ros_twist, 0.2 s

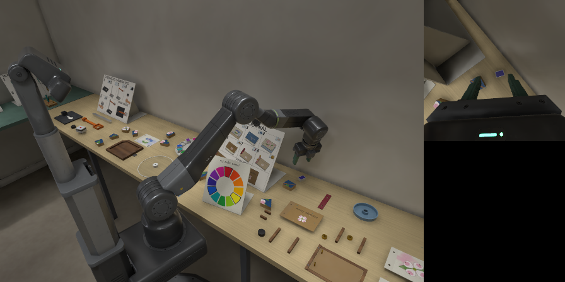R 756 -91 128, 13 30 -94, 92 -39 0, 61. Base. Camera -180 -726 928, 48 70 -53, 80 -60 -7

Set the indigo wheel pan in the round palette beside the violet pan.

twist: {linear: {x: 0.015, y: 0.000, z: -0.190}, angular: {x: 0.08, y: -0.03, z: 0.59}}
gripper: {position: 0.061}
cmd_vel: {linear: {x: 0.000, y: 0.000}, angular: {z: 0.00}}
